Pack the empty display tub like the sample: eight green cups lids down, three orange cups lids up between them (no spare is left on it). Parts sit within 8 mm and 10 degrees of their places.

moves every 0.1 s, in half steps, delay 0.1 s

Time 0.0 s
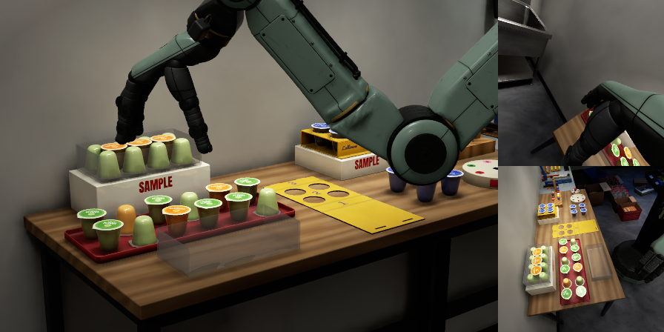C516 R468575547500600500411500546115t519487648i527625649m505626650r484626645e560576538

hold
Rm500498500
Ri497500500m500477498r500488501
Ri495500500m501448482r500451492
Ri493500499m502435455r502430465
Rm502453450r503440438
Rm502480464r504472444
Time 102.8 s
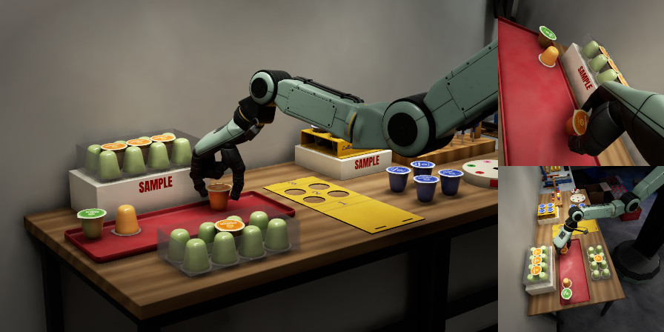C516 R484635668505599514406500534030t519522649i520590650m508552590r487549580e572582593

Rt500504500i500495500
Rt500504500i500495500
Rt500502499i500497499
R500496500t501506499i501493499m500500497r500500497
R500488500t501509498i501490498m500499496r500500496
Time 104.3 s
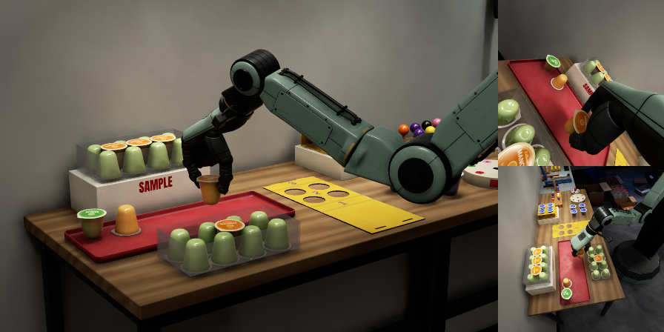C516 R481619631509599512424499565023t520526648i520584650m508552578r487550570e571595570

R488476390499532497500t500509498m500502498r500501498
R490486401499526497500
R491498418498520499500
R495516451498512499500
R500526483
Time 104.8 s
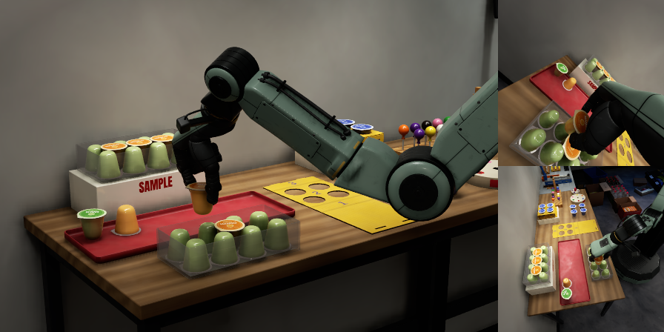C516 R478615604512599509444500583024t519526648i520584650m508554575r487551567e566596555

R499520497
hold
hold
hold
R500510500504502501500
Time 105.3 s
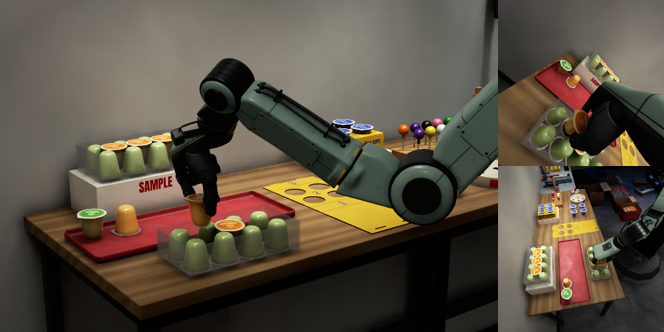C516 R478619601513599508445500583024t519526648i520584650m508554575r487551567e567597554

R500524500508504498500
R498542499508504498500
R498552499507504500500
R501550498
R500540500t500506499i501492498
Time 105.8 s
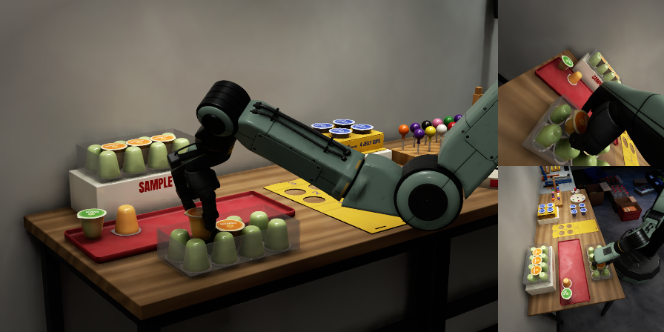C516 R478627602514598514447496585024t519526648i520584650m508554575r487551567e569599552

R500530500t500502500i500497500
R501520498t500499500i500501500
R500510500
R500504500i500501500
Rt500499500i500501500
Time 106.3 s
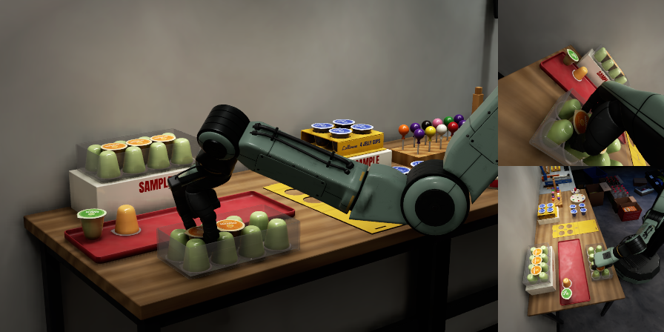C516 R478635601514598514448495585027t519525648i520586650m508554575r487551567e571600551

Rt500497500i500503500
Rt500493500i500508500m500499504r500499504
Rt500491500i500510500m500499507r500497507
Rt500494501i500507500m500500507r500498509
Rm500500507r500499507
